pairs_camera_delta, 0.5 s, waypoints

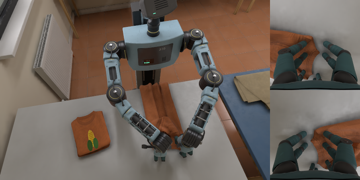R 131 337 888, 6 49 87, 3 -87 49, 41, tips 19 -29 131, 19 29 131, -19 29 131, -19 -29 131. L 260 315 891, 6 49 87, 31 82 -48, 41, tips 18 29 131, 19 -29 131, -19 -29 131, -19 29 131. Base. Camera 1753, -6 -53 -84

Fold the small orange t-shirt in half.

R: position x=+0 y=+0 z=+3 grip=-10 thumb thumb_x=+0 thumb_y=+5 thumb_z=+0 index index_x=+0 index_y=-5 index_z=+0 middle middle_x=+0 middle_y=-5 middle_z=+0 ring ring_x=+0 ring_y=+5 ring_z=+0 | L: position x=+0 y=+0 z=+3 rotation rx=-0.1 ry=+0.0 rz=+0.0 grip=-11 thumb thumb_x=+0 thumb_y=-5 thumb_z=+0 index index_x=+0 index_y=+5 index_z=+0 middle middle_x=+0 middle_y=+5 middle_z=+0 ring ring_x=+0 ring_y=-5 ring_z=+0 | base forward=+0 left=+0 turn_left=+0.0
